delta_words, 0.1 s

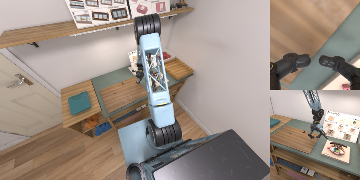R 62 838 745, 0 100 0, 45 0 89, 15, tips 0 -20 158, 30 124 157, 0 18 160, -30 122 159. Camera 904, 0 81 59, 100 0 0

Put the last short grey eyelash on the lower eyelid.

R left 60 near 29 ccw 3 close 1t500500500i500500500m500499500r500503497
